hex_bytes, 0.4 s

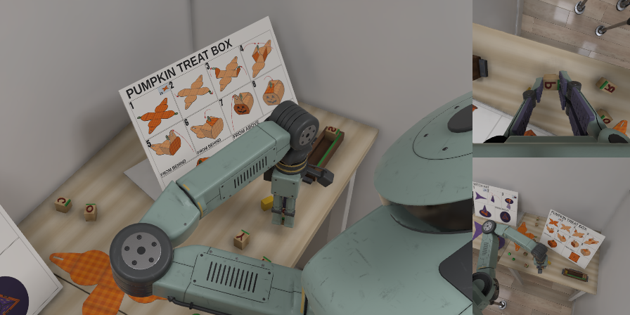R 99 964 847, 0 100 4, -27 4 -96, 27. Base. Camera 1021, 0 69 72, 100 0 0

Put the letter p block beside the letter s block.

89C3F8643C0B737332D15800800800
